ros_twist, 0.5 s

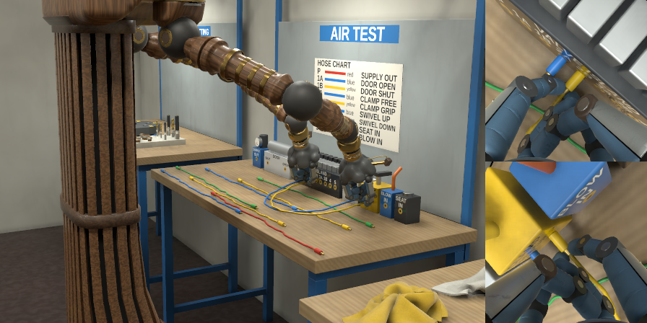R 725 -346 48, 41 11 -91, -91 4 -41, 0, tips 0 34 114, 13 4 179, 0 -8 139, -11 3 178. L 722 6 47, 41 29 -87, 91 -12 39, 0, tips 0 -35 115, 11 -3 178, 0 7 140, -12 -4 178. Base. Camera -647 -2086 628, 45 87 -20, 89 -46 0

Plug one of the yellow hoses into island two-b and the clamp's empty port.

right_twist: {linear: {x: -0.003, y: 0.000, z: 0.001}, angular: {x: 0.00, y: 0.00, z: 0.00}}
right_gripper: {position: 0.000}
right_thumb: {thumb_x: 0.000, thumb_y: 0.000, thumb_z: 0.000}
right_index: {index_x: 0.000, index_y: 0.000, index_z: 0.000}
right_middle: {middle_x: 0.000, middle_y: 0.000, middle_z: 0.000}
right_ring: {ring_x: 0.000, ring_y: 0.000, ring_z: 0.000}
left_twist: {linear: {x: -0.004, y: 0.001, z: 0.001}, angular: {x: 0.00, y: 0.00, z: 0.00}}
left_gripper: {position: 0.000}
left_thumb: {thumb_x: 0.000, thumb_y: -0.001, thumb_z: 0.003}
left_index: {index_x: 0.020, index_y: 0.006, index_z: 0.008}
left_middle: {middle_x: 0.000, middle_y: 0.000, middle_z: 0.000}
left_ring: {ring_x: -0.023, ring_y: 0.007, ring_z: 0.010}
cmd_vel: {linear: {x: -0.002, y: 0.000}, angular: {z: -0.002}}
